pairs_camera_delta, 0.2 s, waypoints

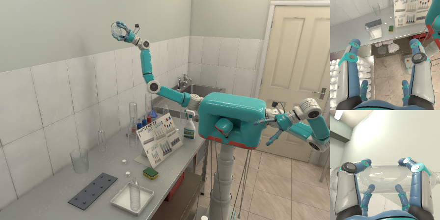R -315 -519 1473, -81 -37 -45, -53 15 83, 78, tips 0 -47 123, 47 0 123, 0 45 123, -44 0 123. L 468 102 1087, -70 50 50, 4 -68 73, 126, tips 0 73 123, 73 0 123, 0 -73 123, -73 0 123. Base. Camera 1041, 1 -92 -39

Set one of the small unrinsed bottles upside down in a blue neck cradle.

R: position x=+17 y=-31 z=+98 rotation rx=-22.2 ry=-0.1 rz=-5.7 grip=-15 thumb thumb_x=+0 thumb_y=+9 thumb_z=+0 index index_x=-12 index_y=-4 index_z=-1 middle middle_x=-2 middle_y=-10 middle_z=-1 ring ring_x=+13 ring_y=-5 ring_z=-2 | L: position x=+0 y=+0 z=+0 | base forward=+0 left=+0 turn_left=+0.0
